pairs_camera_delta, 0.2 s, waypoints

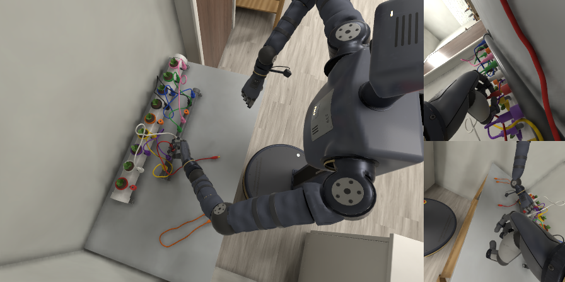R 190 -182 1076, 6 33 94, -51 82 -26, 11, tips 18 28 106, 18 66 108, 6 43 74, -10 40 66, -21 39 60. L -201 19 1084, -92 -24 31, -33 90 -28, 0, tips 16 -36 105, 19 -57 107, 6 -45 63, -10 -43 56, -22 -42 51. Base. Camera 1106, -5 -33 -94

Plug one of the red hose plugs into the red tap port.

R: position x=-1 y=+0 z=+0 rotation rx=+0.0 ry=+0.1 rz=+0.0 grip=-1 thumb thumb_x=+0 thumb_y=+0 thumb_z=+0 index index_x=+0 index_y=+0 index_z=-1 middle middle_x=+0 middle_y=+0 middle_z=+0 ring ring_x=+0 ring_y=+0 ring_z=+0 little little_x=+1 little_y=+0 little_z=-1 | L: position x=-2 y=+4 z=+5 rotation rx=-0.7 ry=-0.8 rz=-3.2 grip=-1 thumb thumb_x=+3 thumb_y=-16 thumb_z=-9 index index_x=+4 index_y=+17 index_z=-11 middle middle_x=+0 middle_y=+0 middle_z=+0 ring ring_x=+0 ring_y=+0 ring_z=+0 little little_x=+0 little_y=+0 little_z=+0 | base forward=+0 left=+0 turn_left=+0.0
